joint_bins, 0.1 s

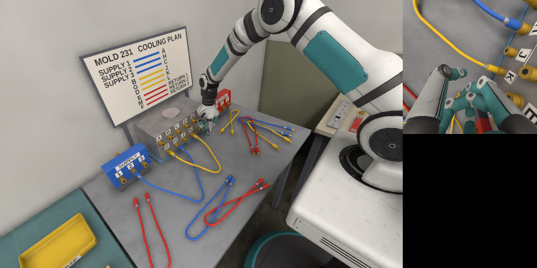R joints 9 50 87 12 43 16, 660 -64 93, 3 13 -99, 83 -56 -5, 28, tips 0 -23 147, -14 4 119, 13 18 147, -13 18 147, 20 7 91. Torso joints 774. Base. Camera 140 459 678, 57 -53 -63, -73 -68 -9

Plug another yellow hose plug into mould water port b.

137 131 122 130 134 91 46 128 128 128 128 128 128 128 128 128 128 128 128 128 128 128 128 128 128 128
